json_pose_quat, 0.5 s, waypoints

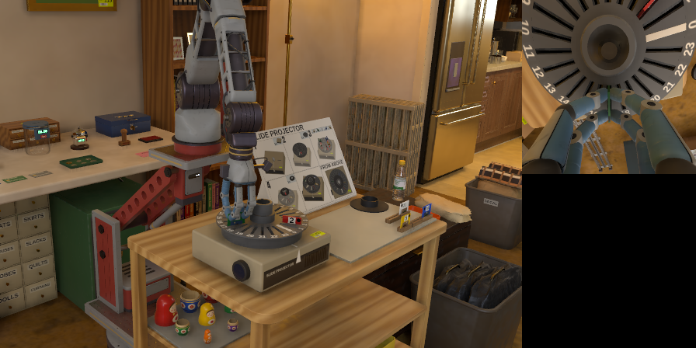R 667 -252 993, -1 -4 -100, 97 -26 0, 0, tips 18 -7 146, 18 7 146, -18 7 146, -18 -7 146. Base. Camera 1654 -1188 1542, -66 68 -31, 71 70 3
{"arm": {"position": [0.667, -0.252, 0.993], "rotation": [0.012, 0.792, 0.610, -0.018], "gripper": 0.000, "thumb": [0.018, -0.007, 0.146], "index": [0.018, 0.007, 0.146], "middle": [-0.018, 0.007, 0.146], "ring": [-0.018, -0.007, 0.146]}, "base": [0.000, 0.000, 0.000]}

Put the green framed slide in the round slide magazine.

{"arm": {"position": [0.667, -0.253, 0.981], "rotation": [-0.001, 0.792, 0.610, 0.001], "thumb": [0.019, 0.003, 0.141], "index": [0.018, -0.008, 0.139], "middle": [-0.018, -0.009, 0.139], "ring": [-0.018, 0.010, 0.138]}}
